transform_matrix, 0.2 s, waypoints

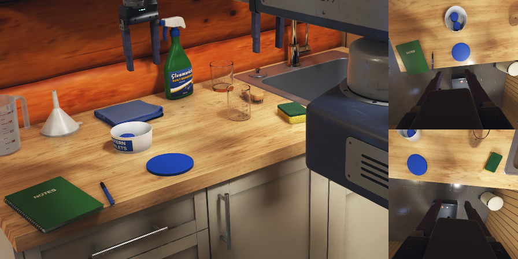R 711 -128 293, 4 2 -100, 0 -100 -2, 58. L 797 168 293, 4 -2 -100, -1 -100 2, 57. Camera -460 773 690, 80 -46 -38, -52 -85 -6
right matrix: 0.999 0.000 0.041 0.711 -0.001 -1.000 0.018 -0.128 0.041 -0.018 -0.999 0.293; gripper: 0.058
left matrix: 0.999 -0.009 0.042 0.797 -0.008 -1.000 -0.021 0.168 0.042 0.021 -0.999 0.293; gripper: 0.057

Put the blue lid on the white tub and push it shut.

right matrix: 0.990 0.013 0.141 0.736 0.003 -0.998 0.069 -0.084 0.142 -0.068 -0.988 0.296; gripper: 0.052
left matrix: 0.990 -0.031 0.135 0.802 -0.022 -0.997 -0.069 0.165 0.137 0.065 -0.988 0.296; gripper: 0.052
